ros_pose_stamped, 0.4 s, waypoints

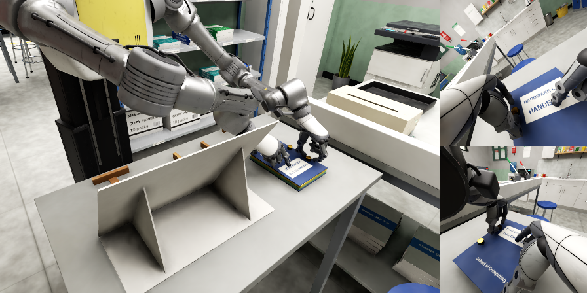R 566 207 37, -1 53 -85, 100 -3 -2, 75, tips 8 -13 132, 16 109 135, 7 47 81, -11 43 72. L 668 286 31, 4 0 -100, -99 13 -4, 12, tips 16 -31 122, 18 -71 123, 7 -47 80, -11 -43 71. Base. Camera 832 -529 565, -46 70 -55, 82 57 4
right_pose: {position: {x: 0.5661, y: 0.2067, z: 0.0375}, orientation: {x: -0.691, y: -0.669, z: -0.190, w: 0.200}}
right_gripper: {position: 0.0747}
right_thumb: {thumb_x: 0.0085, thumb_y: -0.0125, thumb_z: 0.1318}
right_index: {index_x: 0.0165, index_y: 0.1095, index_z: 0.1347}
right_middle: {middle_x: 0.0065, middle_y: 0.0472, middle_z: 0.0806}
right_ring: {ring_x: -0.0109, ring_y: 0.0434, ring_z: 0.0715}
left_pose: {position: {x: 0.6676, y: 0.2859, z: 0.0307}, orientation: {x: -0.661, y: 0.750, z: -0.015, w: 0.014}}
left_gripper: {position: 0.0120}
left_thumb: {thumb_x: 0.0164, thumb_y: -0.0308, thumb_z: 0.1222}
left_index: {index_x: 0.0182, index_y: -0.0714, index_z: 0.1232}
left_middle: {middle_x: 0.0067, middle_y: -0.0466, middle_z: 0.0797}
left_ring: {ring_x: -0.0109, ring_y: -0.0434, ring_z: 0.0711}
base: {forward: 0.0000, left: 0.0000, turn_left: 0.000}

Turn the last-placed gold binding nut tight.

right_pose: {position: {x: 0.5644, y: 0.2068, z: 0.0244}, orientation: {x: -0.690, y: -0.670, z: -0.185, w: 0.202}}
right_gripper: {position: 0.0600}
right_thumb: {thumb_x: 0.0094, thumb_y: -0.0060, thumb_z: 0.1337}
right_index: {index_x: 0.0138, index_y: 0.0976, index_z: 0.1367}
right_middle: {middle_x: 0.0063, middle_y: 0.0469, middle_z: 0.0811}
right_ring: {ring_x: -0.0103, ring_y: 0.0431, ring_z: 0.0713}
left_pose: {position: {x: 0.6674, y: 0.2869, z: 0.0295}, orientation: {x: -0.655, y: 0.756, z: -0.012, w: 0.010}}
left_gripper: {position: 0.0072}
left_thumb: {thumb_x: 0.0174, thumb_y: -0.0358, thumb_z: 0.1222}
left_index: {index_x: 0.0182, index_y: -0.0674, index_z: 0.1232}
left_middle: {middle_x: 0.0067, middle_y: -0.0465, middle_z: 0.0793}
left_ring: {ring_x: -0.0109, ring_y: -0.0434, ring_z: 0.0712}
base: {forward: 0.0001, left: 0.0000, turn_left: 0.000}
